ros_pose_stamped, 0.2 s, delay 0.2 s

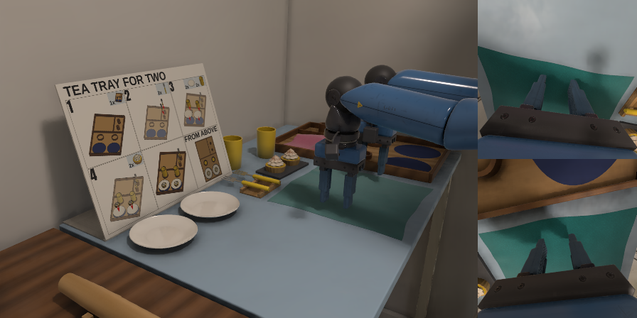R 417 -172 36, 0 0 -100, -99 14 0, 42. L 451 59 36, 0 0 -100, 99 -15 0, 42. Base. Camera 278 885 411, 42 -85 -33, -90 -44 0
right_pose: {position: {x: 0.4169, y: -0.1721, z: 0.0359}, orientation: {x: 0.654, y: -0.756, z: 0.000, w: 0.002}}
right_gripper: {position: 0.0417}
left_pose: {position: {x: 0.4506, y: 0.0593, z: 0.0363}, orientation: {x: -0.758, y: -0.652, z: 0.002, w: 0.001}}
left_gripper: {position: 0.0420}
base: {forward: 0.0000, left: 0.0000, turn_left: 0.000}

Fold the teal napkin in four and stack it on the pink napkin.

right_pose: {position: {x: 0.4162, y: -0.1728, z: 0.0090}, orientation: {x: 0.654, y: -0.756, z: 0.001, w: -0.002}}
right_gripper: {position: 0.0337}
left_pose: {position: {x: 0.4510, y: 0.0597, z: 0.0093}, orientation: {x: -0.756, y: -0.655, z: -0.001, w: 0.000}}
left_gripper: {position: 0.0340}
base: {forward: 0.0000, left: -0.0002, turn_left: 0.000}
